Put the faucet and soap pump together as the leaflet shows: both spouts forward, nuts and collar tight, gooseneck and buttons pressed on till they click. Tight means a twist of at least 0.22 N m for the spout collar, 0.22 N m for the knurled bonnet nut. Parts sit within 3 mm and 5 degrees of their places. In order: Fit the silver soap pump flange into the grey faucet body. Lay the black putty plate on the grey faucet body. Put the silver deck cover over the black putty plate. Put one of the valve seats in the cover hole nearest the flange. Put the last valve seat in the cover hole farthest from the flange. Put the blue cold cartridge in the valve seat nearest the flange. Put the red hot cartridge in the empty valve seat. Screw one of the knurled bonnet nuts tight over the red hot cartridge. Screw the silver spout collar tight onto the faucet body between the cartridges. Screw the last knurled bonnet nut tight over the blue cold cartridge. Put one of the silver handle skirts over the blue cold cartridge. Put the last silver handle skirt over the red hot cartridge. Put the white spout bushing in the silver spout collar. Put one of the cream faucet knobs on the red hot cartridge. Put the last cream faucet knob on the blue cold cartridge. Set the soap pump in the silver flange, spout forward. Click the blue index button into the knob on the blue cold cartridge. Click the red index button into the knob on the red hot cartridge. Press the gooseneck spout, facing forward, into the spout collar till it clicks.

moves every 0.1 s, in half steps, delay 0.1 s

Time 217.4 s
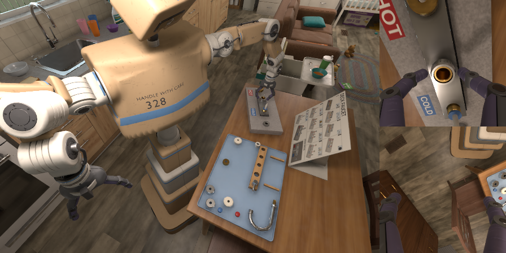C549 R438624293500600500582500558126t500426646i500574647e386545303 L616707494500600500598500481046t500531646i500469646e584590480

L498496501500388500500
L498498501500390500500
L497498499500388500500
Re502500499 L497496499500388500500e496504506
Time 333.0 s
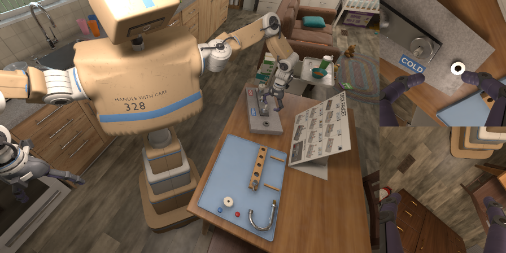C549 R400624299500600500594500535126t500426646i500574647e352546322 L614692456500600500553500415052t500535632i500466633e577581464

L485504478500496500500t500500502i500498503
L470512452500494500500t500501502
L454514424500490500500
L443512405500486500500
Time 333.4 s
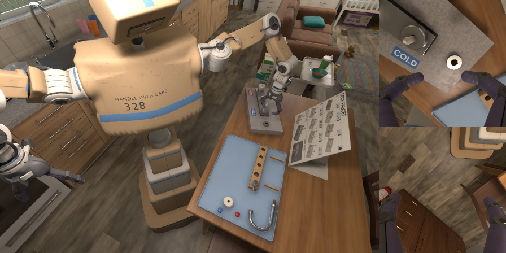C549 R400624299500600500594500535126t500426646i500574647e352546322 L610695449500600500556500417055t500536634i500464636e577582464

L438510395500486500500
L435510389500486500500e526526467
L437508393498484501500e528526457
L435508389498484501500e537528440
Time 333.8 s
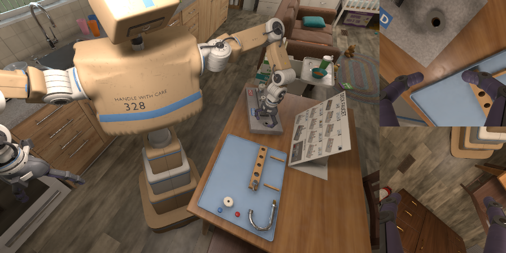C549 R400624299500600500594500535126t500426646i500574647e352545322 L597697425501600500565500424055t500536634i500464636e581585459

L435508394500484500500
L437506393500484500500
L435506389498486501500
L436506391498486501500
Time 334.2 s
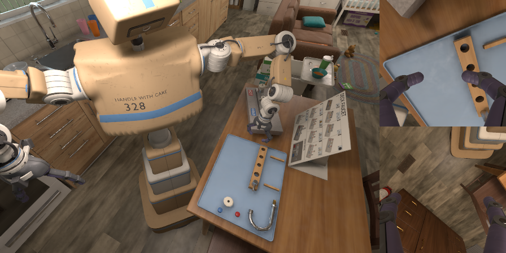C549 R400624299500600500594500535126t500426646i500574647e352546322 L583700400501600500573500432055t500536634i500464636e589592442

L437506393500484500500
L433508390501484502500e505530364
L437506393500484500500e491526367
L436506391500484500500e478522368
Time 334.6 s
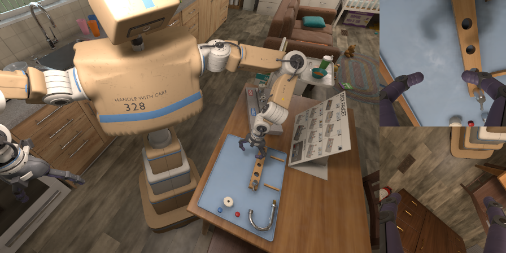C549 R400624299500600500594500535126t500426646i500574647e352546322 L569702376500600500580500441055t500536634i500464636e593599416

L436508391498484501500
L434508392498484501500
L435510394500484500500
L438510395500486500500
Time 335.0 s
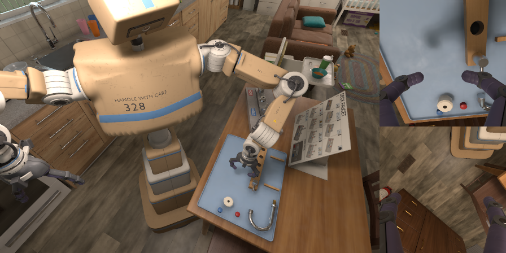C549 R400624299500600500594500535126t500426646i500574647e352546322 L556704352500600500587500451055t500536634i500464636e586604389

L437510393497486499500
L441512402497486499500
L454514424497490499500
L470516452497494499500
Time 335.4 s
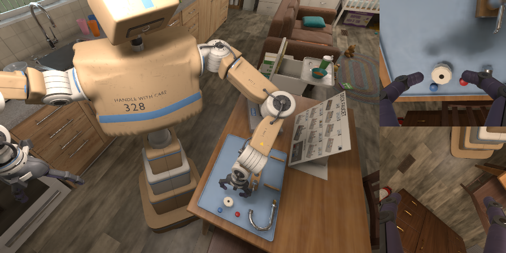C549 R400624299500600500594500535126t500426646i500574647e352546323 L543708329500600501592501460055t500536634i500464636e571609368

L487508477
L497500495
L503498501500500500500
hold
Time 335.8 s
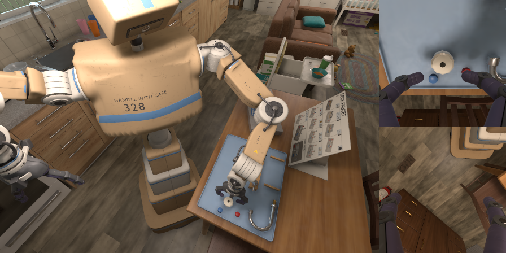C549 R400624299500600500594500535126t500426646i500574647e352546323 L540710324500600500593500462055t500536634i500464636e564611363

hold
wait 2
L502498504
L504498505
hold
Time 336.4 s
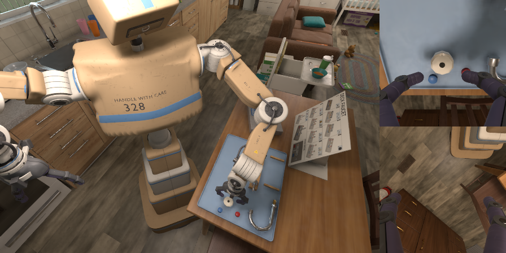C549 R400624299500600500594500535126t500426646i500574647e352546323 L540710324500600500593500462055t500536634i500464636e564611363

hold
hold
L496514502498502501500
L495532503498504501500
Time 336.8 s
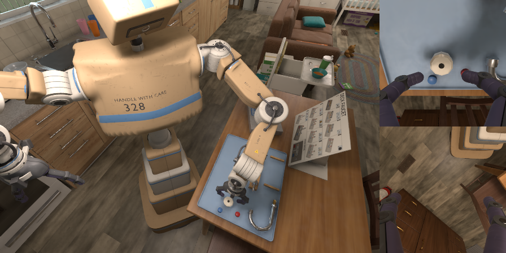C549 R400624299500600500594500535126t500426646i500574647e352546323 L540710324500600500592500462055t500536634i500464636e564611363

L497538504
L499536503
L499538503
L501534502
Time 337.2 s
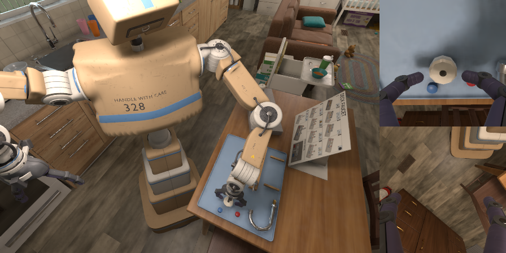C549 R400624299500600500594500535126t500426646i500574647e352546323 L540719324500600500592500461055t500536634i500464636e561616363

L501520502
hold
hold
Lt500497499i500506495
Lt500487496i500512495
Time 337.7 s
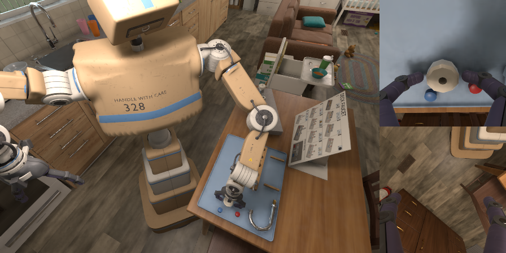C549 R400624299500600500594500535126t500426646i500574647e352546323 L540723324500600500592500460055t500536634i500464636e559619363

Li500512496
Lt500495498i500505499
Lt500503501
Lt500498500i500511496
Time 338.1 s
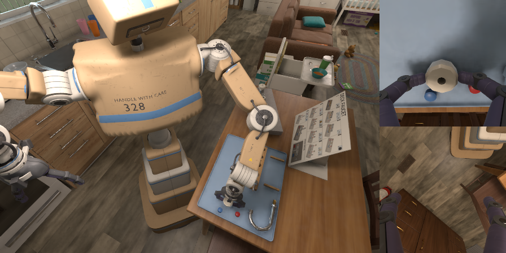C549 R400624299500600500594500535126t500426646i500574647e352546323 L540723324500600500592500461043t500529632i500469633e559619363

Lt500493498i500515494
Lt500491497i500512495
Lt500488492i500514493
hold
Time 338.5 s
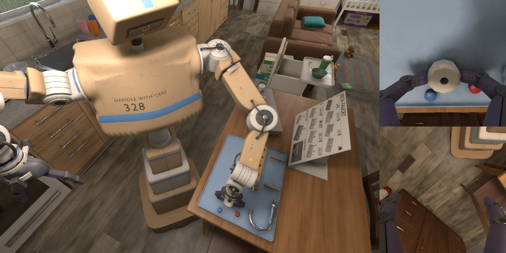C549 R400624299500600500594500535126t500426646i500574647e352546323 L540723324500600500592500461041t500531633i500473631e559619363

hold
L507480514500502500500t500492497i500513495
L517464532500504500500t500495498i500508497e540470514
L536462560500508500500t500496499
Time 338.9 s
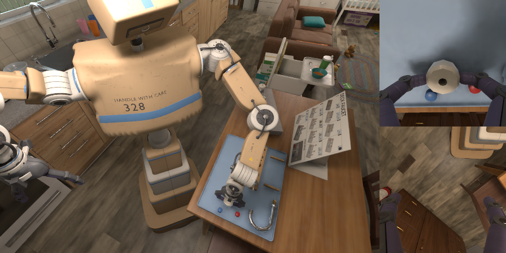C549 R400624299500600500594500535126t500426646i500574647e352546323 L540721325500600500592500460041t500530630i500472630e561618363

L551464587500512500500t500494498i500509497
L560466602501512502500t500493498i500511496
L563468607501514502500t500492497i500513495
L561470608501514502500t500491497i500514495
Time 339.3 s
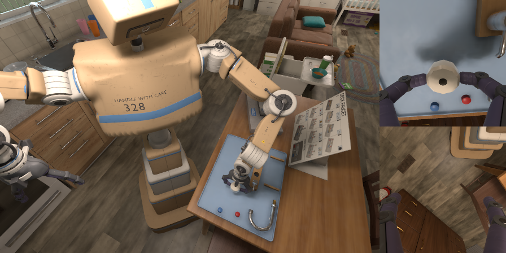C549 R400624299500600500594500535126t500426646i500574647e352546323 L550714342500600499588500453042t500530630i500472630e577610376

L559472609502514499500t500490496i500516494
L559472609502514499500
L559474607501514502500i500515494
L558474612501514502500
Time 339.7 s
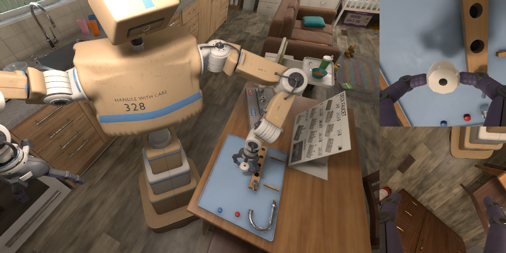C549 R400624299500600500594500535126t500426646i500574647e352546323 L564708365500600499583499444041t500530630i500472630e590604399

L557474613502514499500
L556476611502514499500
L555476613502514499500
L553476614500514500500
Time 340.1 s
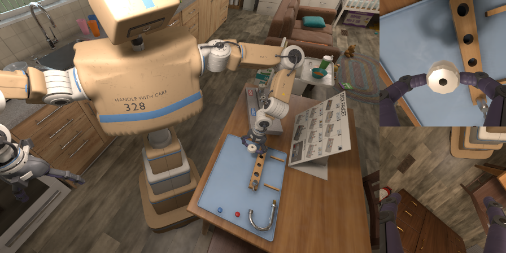C549 R400624299500600500594500535126t500426646i500574647e352546322 L576703390500600500576500435041t500530630i500472630e593596427

L553476614500516500500
L550476613500516500500e456470601
L549478614502514499500e450474591
L548480612502514499500
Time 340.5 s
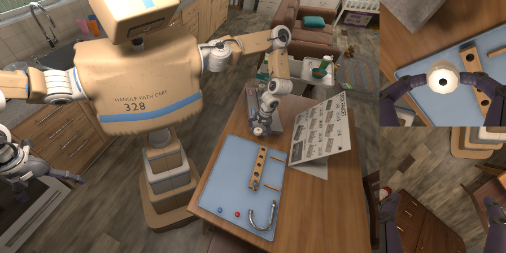C549 R400624299500600500594500535126t500426646i500574647e352546322 L588698415500600500568500427041t500530630i500472630e585588453

L548480612500514500500
L547480615500514500500
L547480615501514497500
L544482614501514497500e473486526
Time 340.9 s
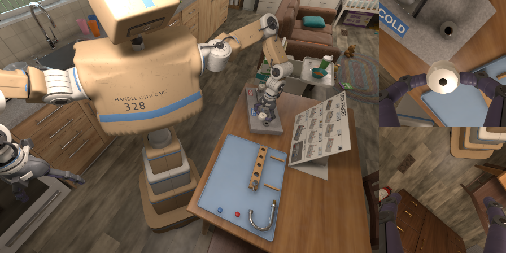C549 R400624299500600500594500535126t500426646i500574647e352546322 L599694440499600500560500420041t500530630i500472630e575582466

L539486608502514499500
L529494584500510500500
L521500557499508498500
L509500529501504497500t500492498i500513495
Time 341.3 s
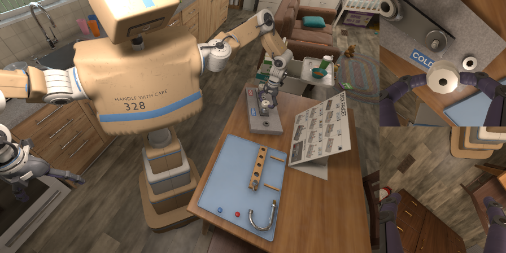C549 R400624299500600500594500535126t500426646i500574647e352546322 L608692462499600500553500415041t500530630i500472630e572580469

Lt500493498i500511496
Lt500496499i500507498
hold
hold
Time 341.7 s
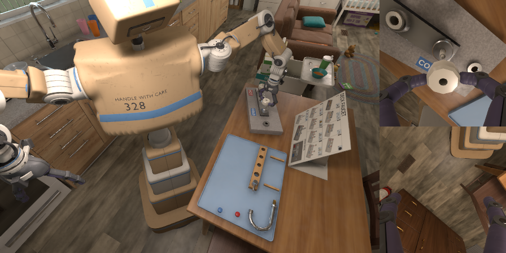C549 R400624299500600500594500535126t500426646i500574647e352546322 L609692466500600500551500414041t500530630i500472630e572580469

Lt500495498i500509496
Lt500493498i500510496
L495498498t500492497i500513495
Lt500491497i500514495
Lt500490497i500515494
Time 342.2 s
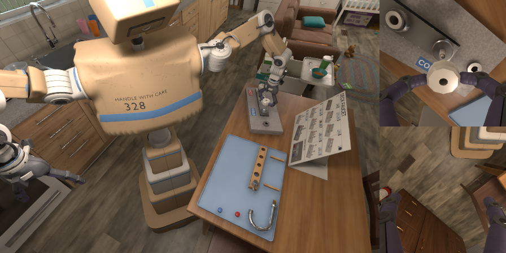C549 R400624299500600500594500535126t500426646i500574647e352546322 L609692466500600500551500414041t500530630i500472630e572580469

Lt500491497i500513495
Lt500494498i500508497
L505498506500498500500t500496499i500506498
L522502518499492503500
L527508520499490503500t500495498i500509497
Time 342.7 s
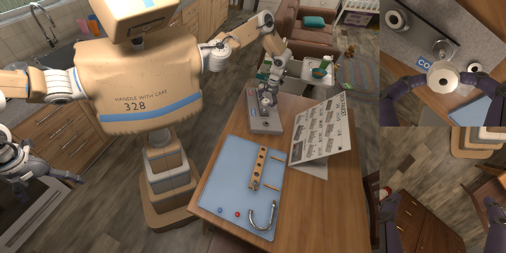C549 R400624299500600500594500535126t500426646i500574647e352546322 L610693466500600500552500414042t500530630i500472630e572581469

L516512510500494500500t500493498i500510496
L503510505t500492497i500512495
L496504502t500491497i500513495
Li500515494
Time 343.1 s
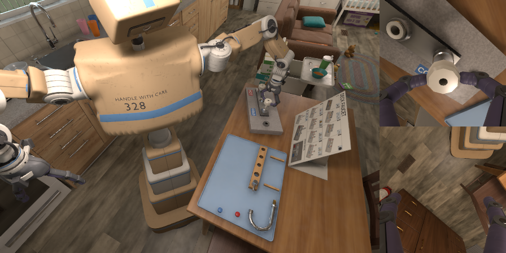C549 R400624299500600500594500535126t500426646i500574647e352546322 L614695469499600500556500417041t500530631i500472630e575584466

Lt500490496
L498496501
L498498501
L498500501
L498504501
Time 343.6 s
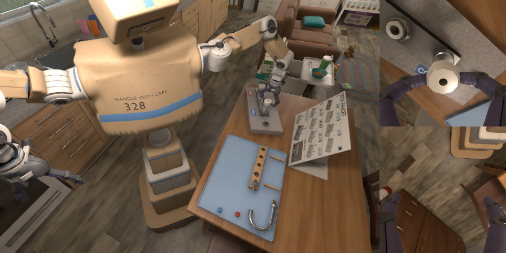C549 R400624299500600500594500535126t500426646i500574647e352546322 L614696469499600500556500417041t500530630i500473630e575584466

L498506501
L498506501
L496506502
L496508502
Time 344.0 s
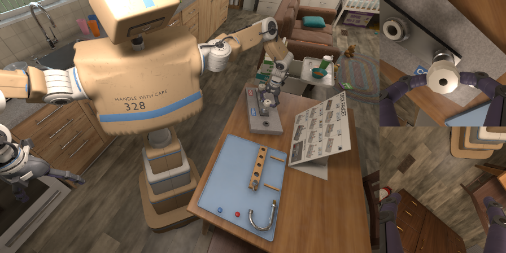C549 R400624299500600500594500535126t500426646i500574647e352546322 L614698469499600500556500417041t500530630i500473630e576586465

L498508501
L498506501
L498506501
L498508501
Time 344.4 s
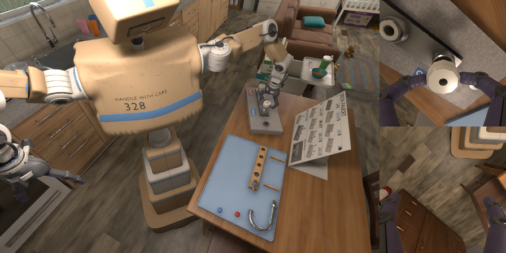C549 R400624299500600500594500535126t500426646i500574647e352546322 L614700469499600500556500417041t500530630i500473630e576587465

L496508502
L498506501
L498506501
L498508501
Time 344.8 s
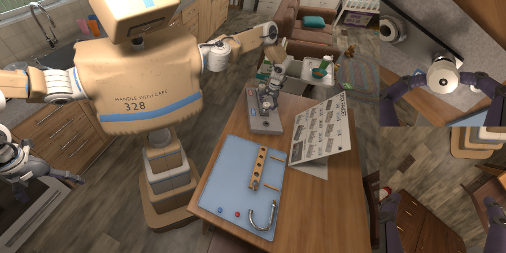C549 R400624299500600500594500535126t500426646i500574647e352546322 L614702469499600500556500417041t500530630i500473630e577589464

L498508501
L498504501
L496500502
hold
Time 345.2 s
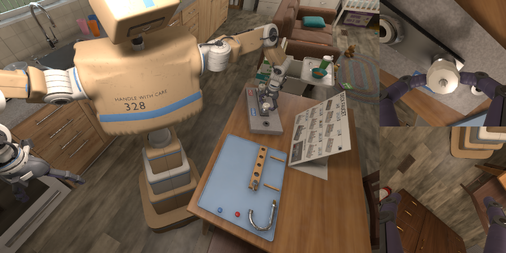C549 R400624299500600500594500535126t500426646i500574647e352546322 L614704469499600500556500417041t500530630i500473629e578591463

hold
Lt500495499i500509498
Lt500499500i500501500
Lt500502500i500498500
Lt500504501i500496501
Li500496503
hold
Lt500501502i500498502
Li500499501
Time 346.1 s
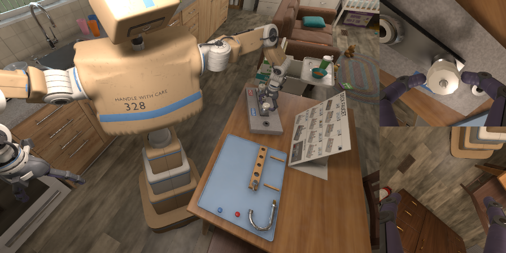C549 R400624299500600500594500535126t500426646i500574647e352546322 L614705469499600500556500417050t500534631i500467632e578591463

L498484501i500499501
L498458501e487474515
L494444492t500494497i500505498
L485452469500496500500
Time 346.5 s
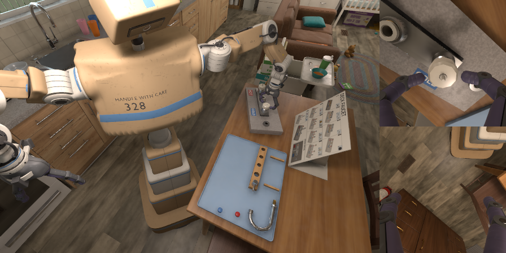C549 R400624299500600500594500535126t500426646i500574647e352546322 L614699469499600500556500417051t500535633i500466633e576588465

L477470438500492500500i500504498
L466486403500488500500i500503499
L460494381498484501500i500504500e507506492
L458498376498484501500t500495500i500502499e516514483
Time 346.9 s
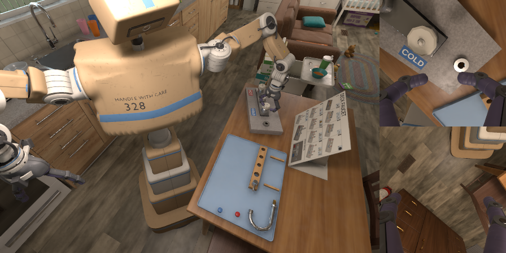C549 R400624299500600500594500535126t500426646i500574647e352546322 L608694452500600500561500421041t500529630i500472631e574582467

L456500372500484500500t500492499i500506498e526520472
L456500372500484500500t500499500i500503499
L457502374498484501500t500498499i500508498
L454502373498484501500t500502501i500499501
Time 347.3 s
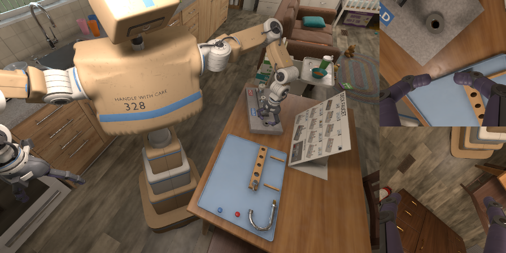C549 R400624299500600500594500535126t500426646i500574647e352546322 L600695424500600500571500429031t500524630i500476630e580586460

L456502377501484502500
L456504372501484502500
L456506377500484500500
L454506373499484498500
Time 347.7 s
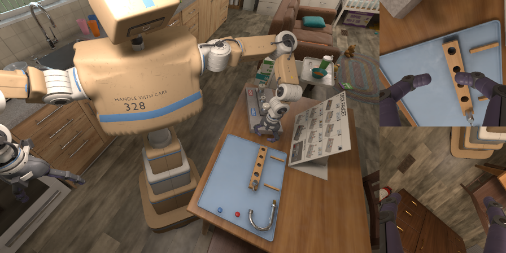C549 R400624299500600500594500535126t500426646i500574647e352546322 L590696396500600500579500438033t500525630i500476630e590591441

L456506377498484501500
L457506374498484501500e502518366
L456510377500484500500
L460512380499484498500
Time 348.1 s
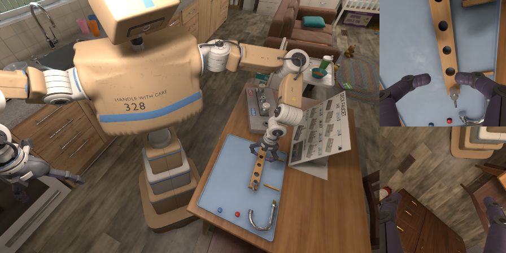C549 R400624299500600500594500535126t500426646i500574647e352546322 L581699368500600500585500448033t500525630i500475630e593596413

L463514396500486500500
L471516421500490500500
L482514453497494499500
L490506480
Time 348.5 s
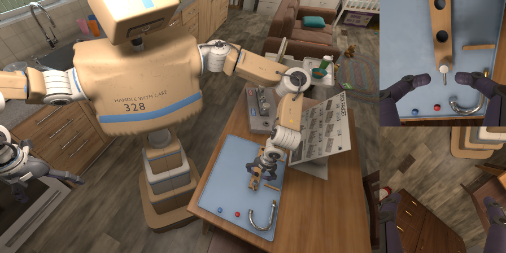C549 R400624299500600500594500535126t500426646i500574647e352546322 L574703347500600501590501456033t500525630i500475630e588601390

hold
hold
L501496502500500500500
hold
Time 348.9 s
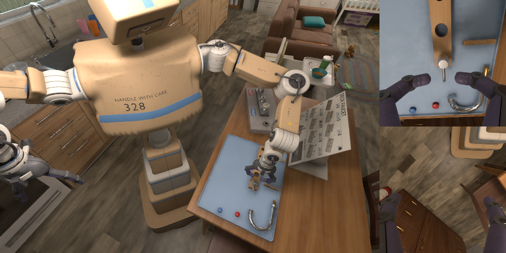C549 R400624299500600500594500535126t500426646i500574647e352546323 L574703346500600500590500457033t500525630i500475630e587602388

hold
L499498503
hold
L500498504
hold
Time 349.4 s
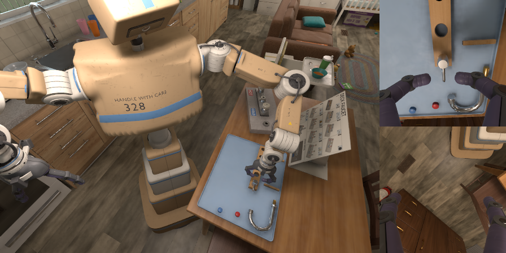C549 R400624299500600500594500535126t500426646i500574647e352546323 L574703346500600500590500457033t500525630i500475630e586602388

L500498504
hold
hold
L499512503
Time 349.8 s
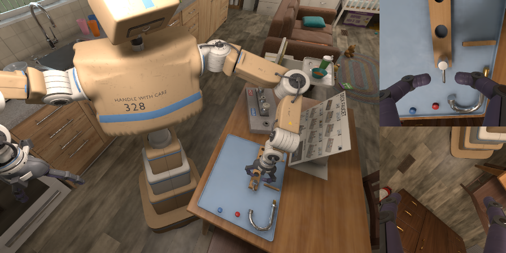C549 R400624299500600500594500535126t500426646i500574647e352546323 L574703346500600500590500457033t500525630i500475630e587602388

L499528503
L499538503
L499542503
L499544503
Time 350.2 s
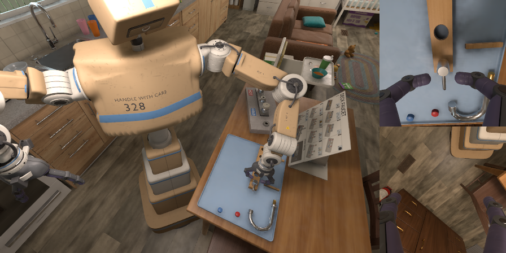C549 R400624299500600500594500535126t500426646i500574647e352546323 L574710346500600500590500457033t500525630i500475630e585605387

L499538503
L499524503
hold
hold
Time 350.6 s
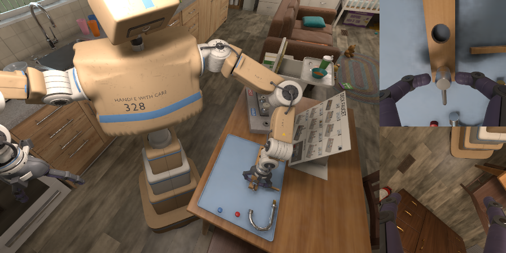C549 R400624299500600500594500535126t500426646i500574647e352546323 L574718346500600500590500457033t500525630i500475630e583610385

Lt500494500i500505500
hold
Li500505500
Lt500498500i500505500
Lt500498500i500505500
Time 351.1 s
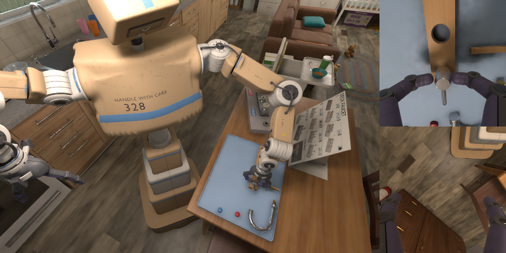C549 R400624299500600500594500535126t500426646i500574647e352546323 L574718346500600500590500457023t500520630i500480630e583610386

Lt500498500i500505500
Lt500501499i500502499
Lt500498497i500506496
Lt500494496i500511494
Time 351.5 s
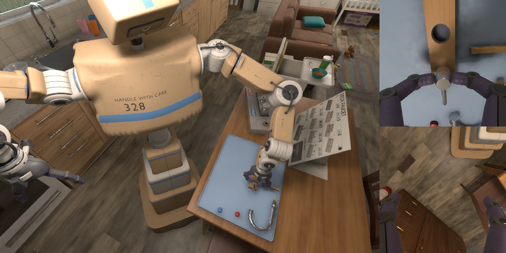C549 R400624299500600500594500535126t500426646i500574647e352546323 L574717346500600500590500457020t500520630i500483631e583610386

Lt500492496i500512494
Lt500491496i500512494
Li500513494
Lt500491496
